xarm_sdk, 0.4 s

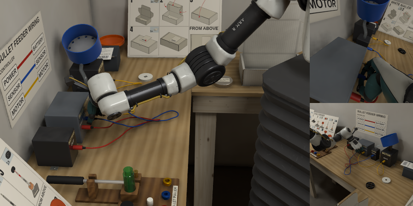R 413 -597 39, 30 -18 -94, -69 -72 -9, 1, tips 17 35 105, 18 57 107, 6 45 63, -10 43 56, -22 42 51. Base. Camera 883 450 809, -49 -69 -53, -80 59 -4
arm.set_servo_cartesian([413.1, -596.8, 39.1, -174.8, -20.0, -45.3])
arm.set_gripper_position(7)
arm.move_thumb(16.8, 35.3, 105.2)
arm.move_index(18.5, 57.1, 107.4)
arm.move_middle(6.2, 45.1, 62.6)
arm.move_ring(-10.0, 42.8, 56.0)
arm.move_little(-21.8, 41.6, 50.8)
base.move(0.0, 0.0, 0.0)

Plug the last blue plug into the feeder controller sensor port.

arm.set_servo_cartesian([412.8, -596.8, 41.6, -174.8, -20.0, -45.2])
arm.set_gripper_position(19)
arm.move_thumb(16.9, 33.1, 105.5)
arm.move_index(18.5, 59.1, 107.7)
arm.move_middle(6.2, 44.9, 63.2)
arm.move_ring(-9.9, 42.3, 56.1)
arm.move_little(-21.3, 41.4, 50.9)
